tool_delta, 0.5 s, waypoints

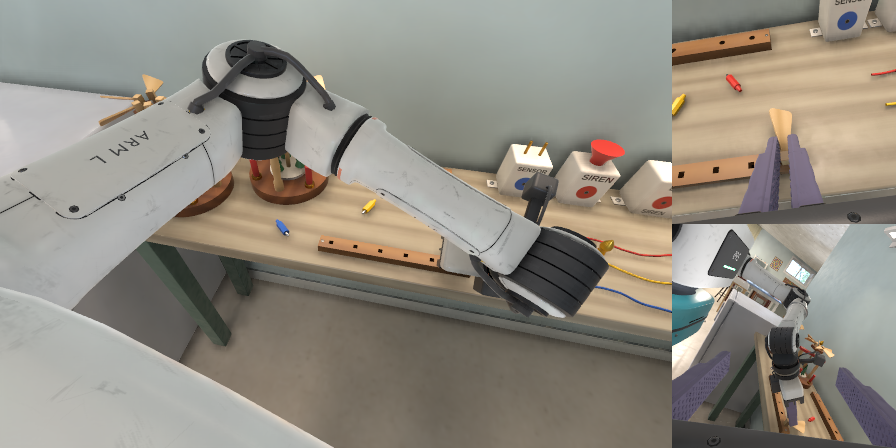R 360 202 41, -87 7 48, 41 -43 80, 128. L 217 419 306, 13 76 63, 98 1 -21, 11. Base. Head 24 49. Camera 465, 0 75 66, 100 0 0

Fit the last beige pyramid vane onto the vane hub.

L556456447497500504489 B500500500
